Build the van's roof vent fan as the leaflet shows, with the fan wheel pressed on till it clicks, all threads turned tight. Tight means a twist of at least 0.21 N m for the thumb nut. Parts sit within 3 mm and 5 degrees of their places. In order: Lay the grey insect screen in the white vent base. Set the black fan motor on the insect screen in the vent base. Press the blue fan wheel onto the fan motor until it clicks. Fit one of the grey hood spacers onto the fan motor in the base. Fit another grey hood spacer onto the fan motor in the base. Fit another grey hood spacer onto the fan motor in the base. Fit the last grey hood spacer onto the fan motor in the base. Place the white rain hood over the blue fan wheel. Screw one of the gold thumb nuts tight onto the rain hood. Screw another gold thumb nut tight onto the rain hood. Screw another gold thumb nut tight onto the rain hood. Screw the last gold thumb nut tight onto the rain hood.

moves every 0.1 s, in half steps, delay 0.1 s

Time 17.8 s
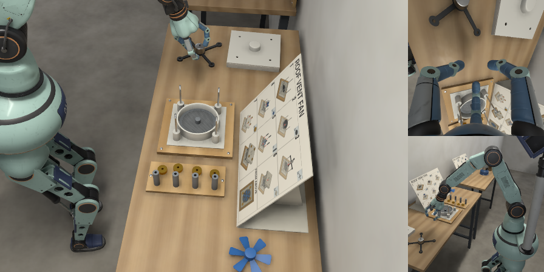C550 R497737543535593509581474447050t500467647i529516647m471517647e411623519

R497530604506496500500
R498530599507498502500
R497530591507498502500
R497522570507496502500
R499514549
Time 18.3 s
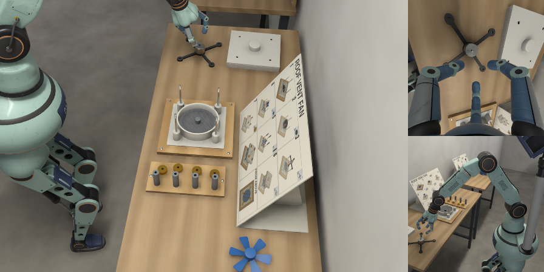C550 R496745570534593515582478448050t500467647i529516647m471517647e416629530

R499508523
R500502506
hold
hold
hold
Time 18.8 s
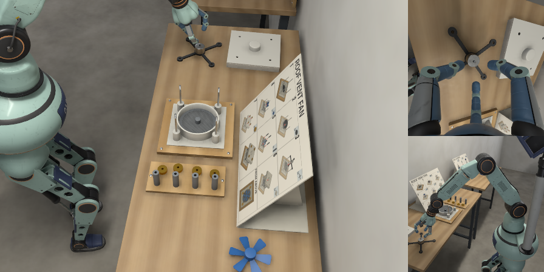C550 R496746574533593516583479448050t500467647i529516647m471517647e418631533

R505512503494502502500
R511526507489502504500
R514540510483502505500
R516548510481504506500
R511548507487502504500
